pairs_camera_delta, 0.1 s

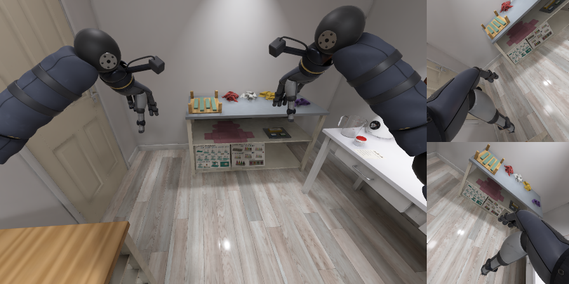R 213 -99 487, 0 83 55, -1 -55 83, 96, tips 15 -12 123, 21 106 124, 4 106 125, -13 107 122, -28 104 102. L -204 -69 500, 0 83 55, 1 55 -83, 96, tips 15 12 123, 24 -105 124, 6 -106 125, -10 -41 66, -21 -39 60. Base. Head 0 34. Camera 610, 0 -83 -55

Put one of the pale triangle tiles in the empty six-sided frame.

R: position x=+0 y=+0 z=+1 | L: position x=+0 y=+0 z=+1 thumb thumb_x=+0 thumb_y=+0 thumb_z=+0 index index_x=-1 index_y=+0 index_z=+0 middle middle_x=+0 middle_y=+0 middle_z=+0 ring ring_x=+0 ring_y=+1 ring_z=+1 little little_x=+0 little_y=+1 little_z=+0 | base forward=-54 left=+0 turn_left=+0.0
